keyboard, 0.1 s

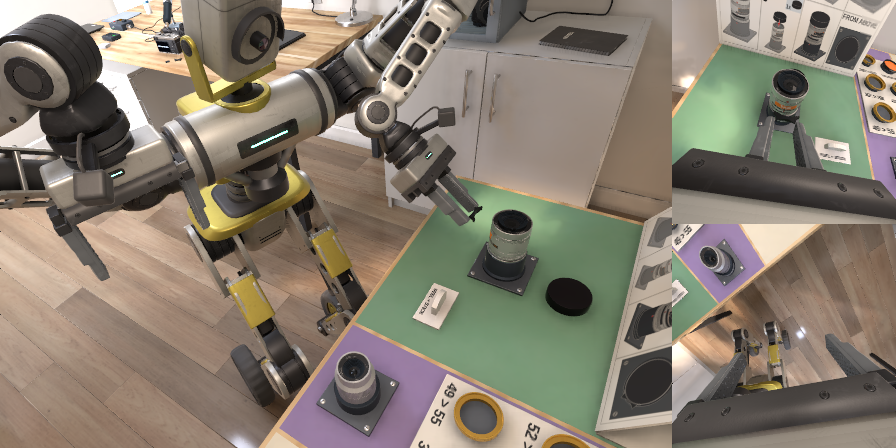R -250 321 357, 0 100 0, -81 0 -58, 110. L 152 475 536, 63 66 -42, -56 0 -83, 27. Base. Camera 1376, -8 66 74, 99 12 0

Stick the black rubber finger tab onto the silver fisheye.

L> x1
